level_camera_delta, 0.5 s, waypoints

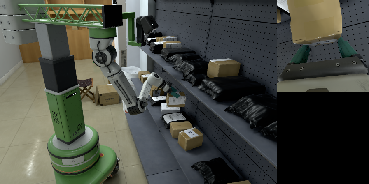R 296 655 1344, 82 57 3, -3 0 100, 84. Camera 867, 0 43 90, 100 0 0

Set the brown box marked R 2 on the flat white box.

R480530591500506500496
